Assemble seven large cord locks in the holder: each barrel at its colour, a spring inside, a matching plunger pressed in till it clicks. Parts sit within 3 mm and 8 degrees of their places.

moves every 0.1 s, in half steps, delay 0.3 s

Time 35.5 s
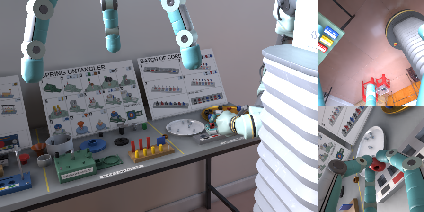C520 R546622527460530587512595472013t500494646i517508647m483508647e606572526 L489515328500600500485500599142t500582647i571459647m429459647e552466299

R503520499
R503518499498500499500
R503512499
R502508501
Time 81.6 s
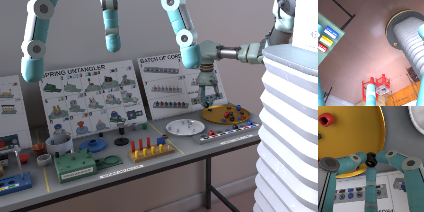C520 R549622582500600500403500526017t500484646i515508646m486508646e604559539 L489515329500600500485500599142t500582647i571459647m429459647e552466299

R479498371497464501500e513518482
R479498371497464501500e506518483
R479498371498464499500e498512490
R480498372500462500500e490512493
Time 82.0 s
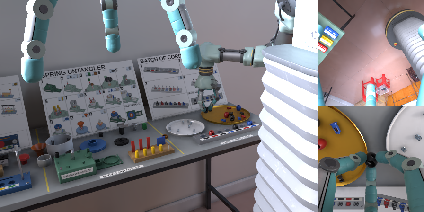C520 R545621566500600501400500510017t500484646i515508646m486508646e610561536 L488515329500600500485500599142t500582647i571459647m429459647e552466299

R480498381500466500500e483512494
R481500393499468502500e478514494
R487502418497476501500e478514491
R492506445497484501500
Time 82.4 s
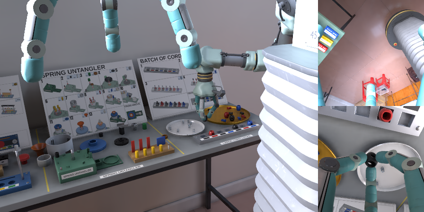C520 R541621540500600501401501485017t500484646i515508646m486508646e611564533 L489515329500600500485500599142t500582647i571459647m429459647e552466299

R496504471498492499500
hold
R502498496
hold
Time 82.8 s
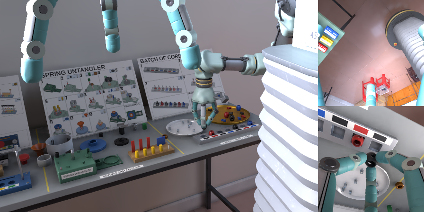C520 R538622525500600500405500469017t500484646i515508646m486508646e608567532 L488515329500600500485500599142t500582647i571459647m429459647e552466299

hold
R502510501499504502500
R502522501499506502500
R503530499500510500500
R503530499502508501500
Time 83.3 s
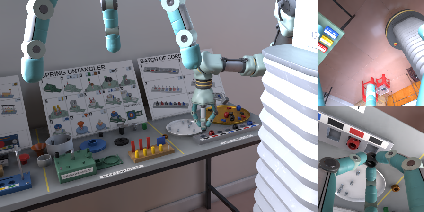C520 R538622523500600500405500468017t500484646i515508646m486508646e607567532 L489515329500600500485500599142t500582647i571459647m429459647e552466299

R501526498502506501500
R503522499
R502516501
R502512501
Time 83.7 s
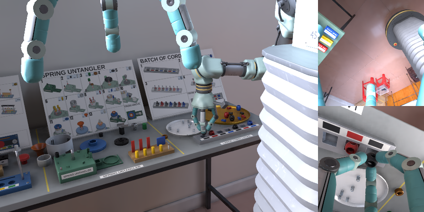C520 R538627523500600500404500472017t500484646i515508646m486508646e608570529 L489515329500600500485500599142t500582647i571459647m429459647e552466299

hold
hold
hold
Rt500502499i497499499m503498499
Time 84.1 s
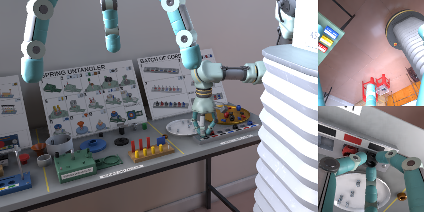C520 R538631524500600500404500473017t500484646i515508646m486508646e608572526 L489515329500600500485500599142t500582647i571459647m429459647e552466299

Rt500501500i499500500m501499500
Rt500499500i501500500m499500500
Rt500498500i502501500m498501500
Rt500497500i502501500m498502500
hold
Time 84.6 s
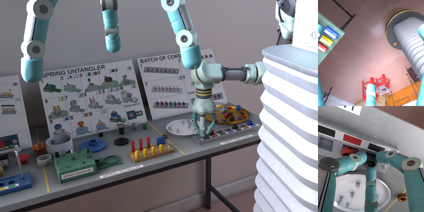C520 R538631524500600500404500473018t500484647i515509647m485508647e608572526 L489515329500600500485500599142t500582647i571459647m429459647e552466299

Rt500498500m499501500
hold
R503496499m499500500
R503482499e496498505
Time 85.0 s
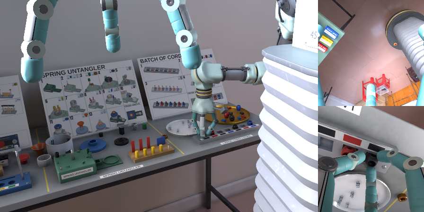C520 R538631523500600500404500473023t500481647i517510647m484510647e608572526 L489515329500600500485500599142t500582647i571459647m429459647e552466299

R503468499e496488513
R505452504500504500500e497476525
R508448511500506500500e500468531
R520458528500514500500e514470527
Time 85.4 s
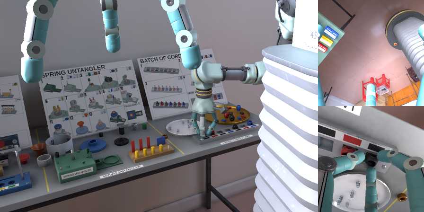C520 R538631523500600500404500473024t500480646i518510647m483510647e608572526 L488515329500600500485500599142t500582647i571459647m429459647e552466299

R534476544500524500500e529478514
R550490567500536500500e546484502
R563496585498546499500e554486495
R573498601500554500500e557486492
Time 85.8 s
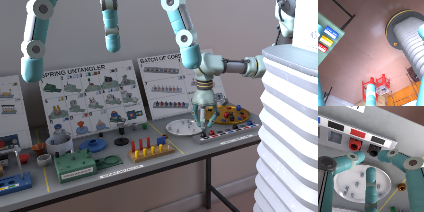C520 R539623525500600500403500477024t500480647i518510647m482510647e609567531 L488515329500600500485500599142t500582647i571459647m429459647e552466299

R579498608500558500500e554486491
R581498611500558500500e546486492
R581498611500558500500e538488494
R581498611502560501500e528488498
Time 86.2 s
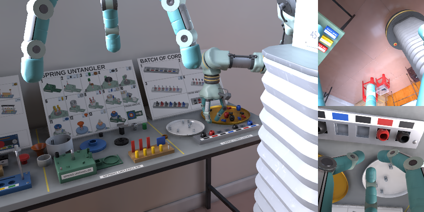C520 R549622539500600500400500502024t500480647i518510647m482510647e619565530 L489515329500600500485500599142t500582647i571459647m429459647e552466299

R581498611503560499500e520488501
R581496611503560499500e511486505
R581496611501560498500e501486512
R579498610500558500500
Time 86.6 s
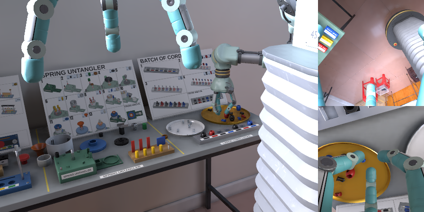C520 R561622556500600499406500533024t500480647i518510647m482510647e626562529 L489515329500600500485500599142t500582647i571459647m429459647e552466299

R577498607502556501500
R568496593502550501500
R558496577503542499500
R542496554501530498500
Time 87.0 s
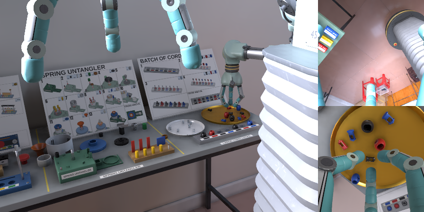C520 R577622579500600499427501568024t500480647i518510647m482510647e627560531 L489515329500600500485500599142t500582647i571459647m429459647e552466299

R527496536503520499500
R514496516
hold
R504496502
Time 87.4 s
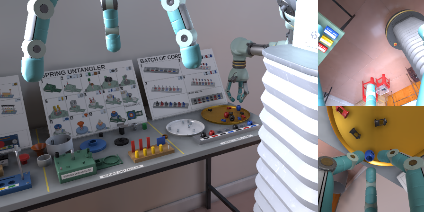C520 R587622594499600499448500586024t500480647i518510647m482510647e625556535 L489515329500600500485500599142t500582647i571459647m429459647e552466299

R503498499500500500500
hold
hold
hold
hold
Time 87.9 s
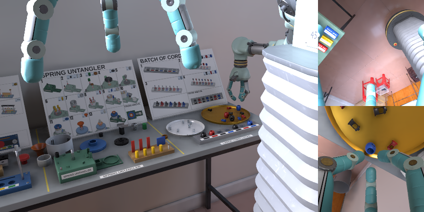C520 R589622596500600500452500588024t500480647i518510647m482510647e624556536 L489515329500600500485500599142t500582647i571459647m429459647e552466299

R501510498
R501524498
R502532496
R502532496500502500500
R504528497
R504524497
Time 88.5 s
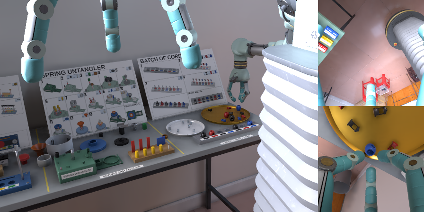C520 R589623596500600500452500588024t500480647i518510647m482510647e623556535 L489515329500600500485500599142t500582647i571459647m429459647e552466299

R503516499
R501512498
hold
hold
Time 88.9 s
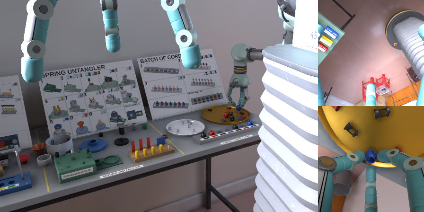C520 R589630596500600500453500588024t500480647i518510647m482510647e621559535 L488515329500600500485500599142t500582647i571459647m429459647e552466299

hold
Rt500504500i496498500m504498500
Rt500505500i495498500m505497500
Rt500505500i495497500m505497500
Rt500501500i499499499m502499499
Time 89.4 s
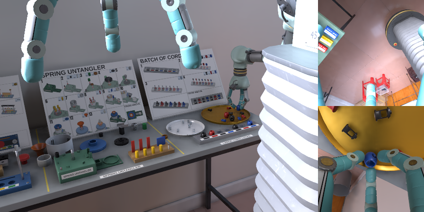C520 R589632596500600500453500588024t500480647i518510647m482510647e620559534 L489515329500600500485500599142t500582647i571459647m429459647e552466299

Rt500503498i495497497m505497497
hold
R503496499
R503482499
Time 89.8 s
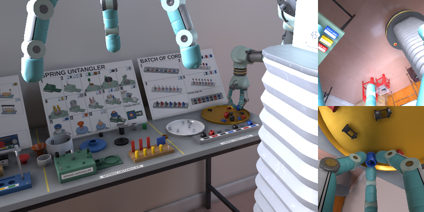C520 R589632596500600500453500588018t500483647i515508647m485509648e620559534 L489515329500600500485500599142t500582647i571459647m429459647e552466299

R503466499
R502450496502498501500
R498442490500494500500e521486502
R493452474500480500500
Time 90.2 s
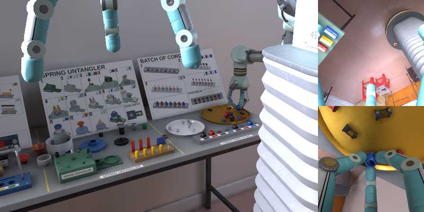C520 R589631596500600500453500588017t500483646i514508646m485508647e621559534 L488515329500600500485500599142t500582647i571459647m429459647e552466299

R483470454500464500500
R471486423500444500500
R460494400500426500500
R455498384500414500500e534520463
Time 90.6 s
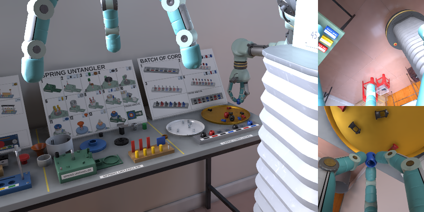C520 R588623595500600500451500587017t500483646i514508646m485508647e625557534 L489515329500600500485500599142t500582647i571459647m429459647e552466299

R453498379500408500500e528520467
R452498376498406499500e520518472
R452498376498406499500e515514478
R452498376497406501500e508512484
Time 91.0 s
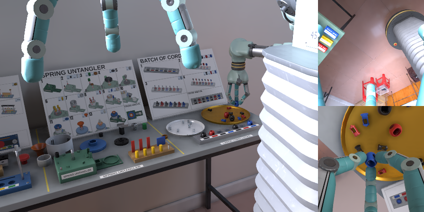C520 R583621582500600501423500564017t500483646i514508646m485508647e632559529 L489515329500600500485500599142t500582647i571459647m429459647e552466299

R451498378497406501500e499510488
R455500384497412501500e492512494
R459502397500420500500e487512496
R470504421500440500500e486514497
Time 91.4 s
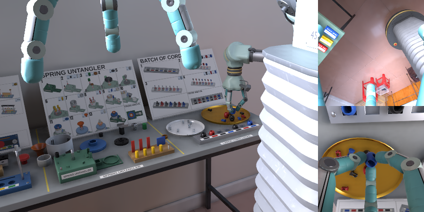C520 R573621557500600501400500505017t500483646i514508646m485508647e635562524 L488515329500600500485500599142t500582647i571459647m429459647e552466299

R479506447500460500500e486512497
R489504472497480501500
hold
hold
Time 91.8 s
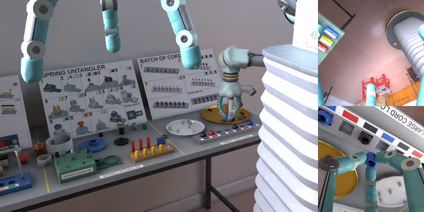C520 R565622539500600501410501457017t500483646i514508646m485508647e634564523 L488515329500600500485500599142t500582647i571459647m429459647e552466299

hold
R503498499500500500500
hold
R503506499500498500500
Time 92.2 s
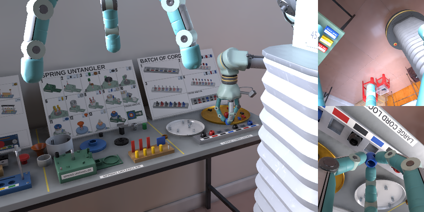C520 R563623535500600500414500449017t500483646i514508646m485508647e633565523 L489515329500600500485500599142t500582647i571459647m429459647e552466299

R502518501500492500500
R500528500500488500500
R501530498500486500500i497498499
R501526498502488501500
R503524499e494520481
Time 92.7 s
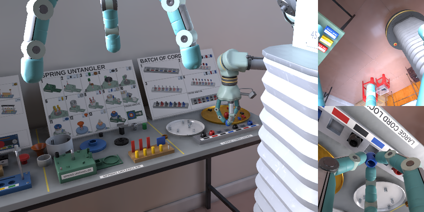C520 R564625535500600500416500447017t500483646i514508646m485508647e633566522 L489515329500600500485500599142t500582647i571459647m429459647e552466299

R503518499e493518483
R502514501
R502508501500500500500
hold
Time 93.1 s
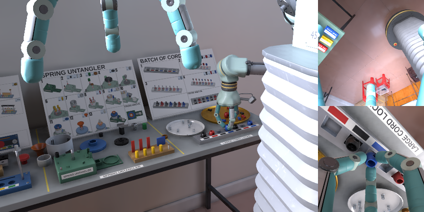C520 R563630535500600500419500441017t500483646i515508647m486508647e632569519 L489515329500600500485500599142t500582647i571459647m429459647e552466299

hold
hold
Rt500502499i498499499m502499499
Rt500499500i500499500m501500500
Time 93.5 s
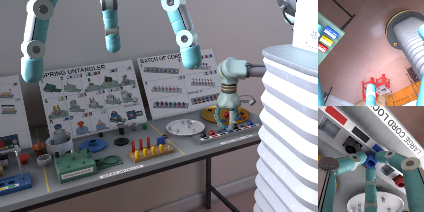C520 R563631535500600500419500441017t500483646i515508647m486508647e632571517 L489515329500600500485500599142t500582647i571459647m429459647e552466299

Rt500498500i501501500m499501500
Rt500497500i503502500m497501500
Rm497502500
Rt500499500m498501500
R501490498
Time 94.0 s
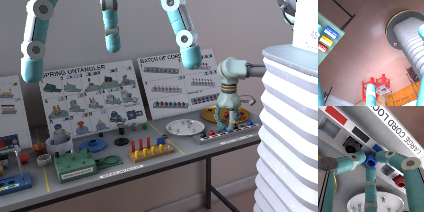C520 R563631535500600500419500441019t500482646i515508647m485508647e632570517 L489515329500600500485500599142t500582647i571459647m429459647e552466299

R501476498i502501500m498501500
R502460501500502500500
R502448501500504500500
R504452506500514500500t500499500e502474528
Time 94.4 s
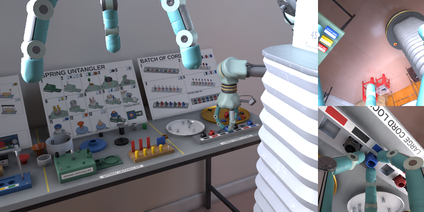C520 R563631535500600500419500441023t500480646i517510646m483510646e632570518 L489515329500600500485500599142t500582647i571459647m429459647e552466299

R503466513500528500500i499500500e500484518
R505482522500548500500m501500500e496494507
R506492529500566500500e496496505
R508496538500584500500e496498505
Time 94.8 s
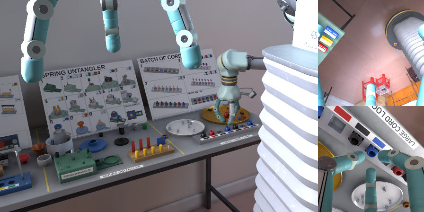C520 R563624536500600501417500444025t500480646i518510646m482510646e633566522 L489515329500600500485500599142t500582647i571459647m429459647e552466299

R509498545500598500500e495498506
R510498547499608502500e495498506
R511498550500612500500e492498507
R511498550500614500500e492498507
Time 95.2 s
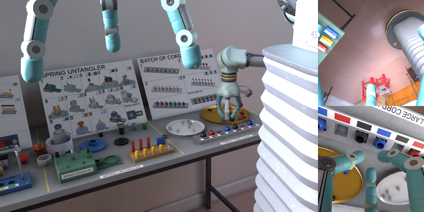C520 R564622541500600500401500484025t500479646i517510646m482510646e632565523 L488515329500600500485500599142t500582647i571459647m429459647e552466299

R511498550500614500500e489498508
R508498551502614501500e488498510
R509496549502614501500e488498510
R511496550502614501500e488498512
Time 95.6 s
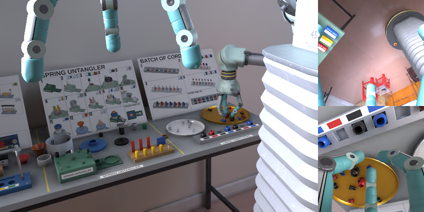C520 R566622550500600500413500550025t500479646i517510646m483510646e631564524 L489515329500600500485500599142t500582647i571459647m429459647e552466299

R511496550500614500500e488496512
R511498550500614500500e485496513
R511498550500614500500e482496514
R509498549502610501500e483496512
